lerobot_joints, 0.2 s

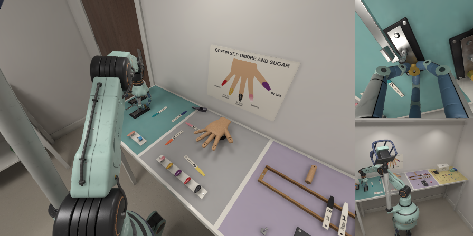R joints -47 45 63 -9 65 15, 415 463 878, 0 -1 -100, 81 58 0, 18, tips 0 -16 145, 17 4 145, -12 13 145. Torso joints 202. Base. Camera 22 -243 1449, 51 55 -66, 69 -72 -6
{"j1.pos": -47.4, "j2.pos": 45.4, "j3.pos": 62.9, "j4.pos": -9.2, "j5.pos": 65.3, "j6.pos": 15.2, "grip.pos": 13, "thumb_x.pos": 0.0, "thumb_y.pos": -16.2, "thumb_z.pos": 145.4, "index_x.pos": 16.8, "index_y.pos": 4.5, "index_z.pos": 145.4, "middle_x.pos": -11.8, "middle_y.pos": 13.4, "middle_z.pos": 145.4, "t1.pos": 202.2, "forward.pos": 0.0, "left.pos": 0.0, "turn_left.pos": 0.0}

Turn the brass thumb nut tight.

{"j1.pos": -47.5, "j2.pos": 45.4, "j3.pos": 62.8, "j4.pos": -9.1, "j5.pos": 65.6, "j6.pos": 23.0, "grip.pos": 20, "thumb_x.pos": 1.0, "thumb_y.pos": 13.7, "thumb_z.pos": 125.5, "index_x.pos": -24.9, "index_y.pos": -5.3, "index_z.pos": 113.9, "middle_x.pos": 18.4, "middle_y.pos": -18.9, "middle_z.pos": 112.9, "t1.pos": 202.3, "forward.pos": 0.0, "left.pos": 0.0, "turn_left.pos": 0.0}
